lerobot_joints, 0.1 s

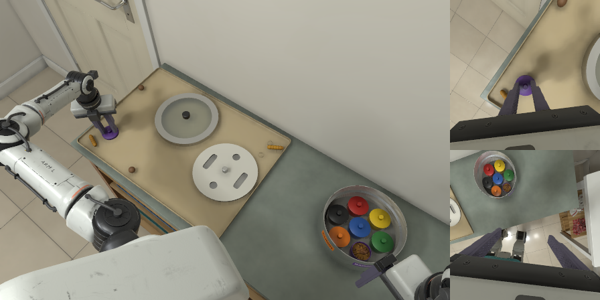R joints 119 31 -79 88 -64 115 -114, 416 -145 1155, 0 0 -100, 0 -100 0, 128. L joints 68 123 -97 80 105 -63 24, 90 748 828, 3 7 -100, 94 -34 0, 30. Torso joints 317. Base. Camera 155 -80 1808, 22 48 -85, 89 -46 -3
{"right_j1.pos": 118.8, "right_j2.pos": 30.6, "right_j3.pos": -78.7, "right_j4.pos": 88.1, "right_j5.pos": -63.7, "right_j6.pos": 115.2, "right_j7.pos": -113.9, "right_grip.pos": 100, "left_j1.pos": 67.9, "left_j2.pos": 123.2, "left_j3.pos": -97.2, "left_j4.pos": 80.3, "left_j5.pos": 105.5, "left_j6.pos": -63.1, "left_j7.pos": 24.0, "left_grip.pos": 24, "t1.pos": 316.8, "forward.pos": 0.0, "left.pos": 0.0, "turn_left.pos": 0.0}

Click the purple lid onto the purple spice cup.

{"right_j1.pos": 118.8, "right_j2.pos": 30.6, "right_j3.pos": -78.7, "right_j4.pos": 88.1, "right_j5.pos": -63.7, "right_j6.pos": 115.2, "right_j7.pos": -113.9, "right_grip.pos": 100, "left_j1.pos": 67.9, "left_j2.pos": 123.1, "left_j3.pos": -97.2, "left_j4.pos": 80.3, "left_j5.pos": 105.5, "left_j6.pos": -63.0, "left_j7.pos": 24.0, "left_grip.pos": 0, "t1.pos": 316.8, "forward.pos": -0.2, "left.pos": 0.0, "turn_left.pos": 0.0}
